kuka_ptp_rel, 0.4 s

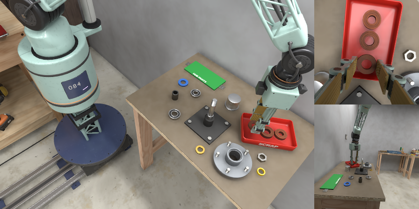R joints -29 53 85 0 42 -9, 815 426 63, -1 -1 -100, 61 -79 0, 48. Torso joints 143. Base. Camera 947 -194 805, -48 40 -78, 65 76 0

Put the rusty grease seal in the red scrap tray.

PTP_REL {A1 0.01, A2 1.83, A3 -0.12, A4 0.00, A5 -1.69, A6 -0.01}
GRIP(38.6)
